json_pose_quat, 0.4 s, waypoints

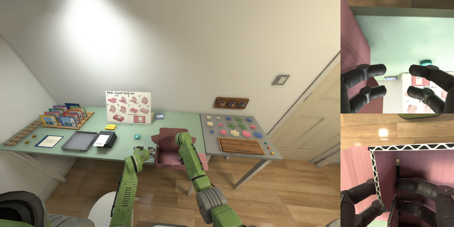R 519 -90 1, 1 -18 -98, 1 98 -18, 0, tips 19 -9 130, 18 5 129, -18 7 127, -18 -8 130. L 518 198 103, 71 4 -70, -1 100 5, 31, tips 18 24 131, 18 -23 130, -18 -24 131, -18 23 131. Base. Camera 113 7 789, 76 5 -65, 6 -100 0
{"right": {"position": [0.519, -0.090, 0.001], "rotation": [0.007, 0.004, 0.996, -0.092], "gripper": 0.000, "thumb": [0.019, -0.009, 0.130], "index": [0.018, 0.005, 0.129], "middle": [-0.018, 0.007, 0.127], "ring": [-0.018, -0.008, 0.130]}, "left": {"position": [0.518, 0.198, 0.103], "rotation": [0.384, 0.007, 0.923, 0.023], "gripper": 0.031, "thumb": [0.018, 0.024, 0.131], "index": [0.018, -0.023, 0.130], "middle": [-0.018, -0.024, 0.131], "ring": [-0.018, 0.023, 0.131]}, "base": [0.000, 0.000, 0.000]}

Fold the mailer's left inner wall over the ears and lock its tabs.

{"right": {"position": [0.513, -0.093, -0.014], "rotation": [0.000, 0.002, 0.994, -0.105], "thumb": [0.019, 0.004, 0.121], "index": [0.018, -0.013, 0.116], "middle": [-0.018, -0.010, 0.118], "ring": [-0.018, 0.014, 0.116]}, "left": {"position": [0.520, 0.172, 0.113], "rotation": [0.382, 0.000, 0.924, 0.005], "index": [0.018, -0.024, 0.131], "middle": [-0.018, -0.023, 0.131], "ring": [-0.018, 0.024, 0.131]}}
